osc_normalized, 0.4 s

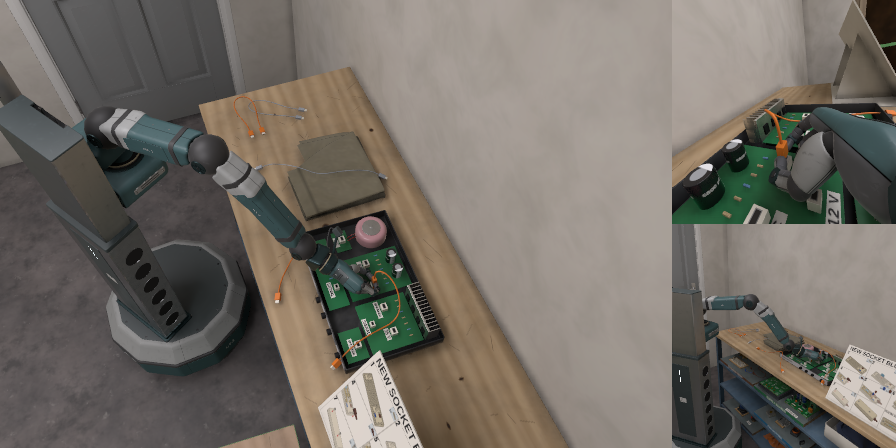R 247 -769 31, 63 -49 -60, -54 -83 12, 4, tips 18 33 107, 18 60 108, 7 45 62. Base. Camera -393 -1105 1410, 44 33 -83, 60 -80 0

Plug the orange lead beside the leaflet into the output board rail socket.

[0.000, 0.000, 0.000, 0.000, 0.000, 0.000, 0.82, -0.004, -0.020, 0.004, -0.002, 0.012, 0.000, 0.000, 0.000, 0.000, 0.000, 0.000, 0.000]
